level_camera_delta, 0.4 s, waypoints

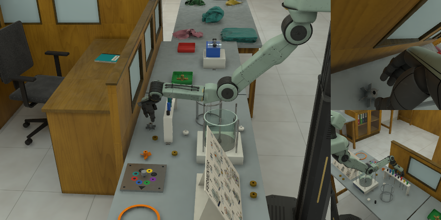R -113 1076 1854, 10 99 8, -41 -4 91, 38, tips 19 28 148, 30 85 150, 8 84 150, -14 49 79. Base. Camera 1151, -1 49 87, 100 3 0

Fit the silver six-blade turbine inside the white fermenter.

R499532500500500500496t500502500i500496500m500497500r500500501 B500500499
